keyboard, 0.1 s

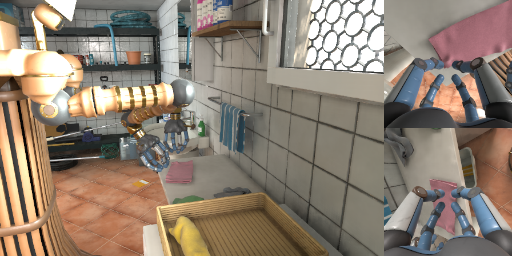R -154 529 1294, 57 81 -13, -50 47 73, 30, tips 0 -25 179, 25 0 179, 0 25 179, -25 0 179. L -95 513 1498, 0 100 0, 36 0 -93, 36, tips 0 28 179, 28 0 179, 0 -28 179, -27 0 178. Base. Camera 611, 0 25 97, 100 1 0

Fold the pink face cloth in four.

R> j1 z4 thumb 0 -2 0 index 3 0 0 middle 0 2 0 ring -3 0 0 L> x1
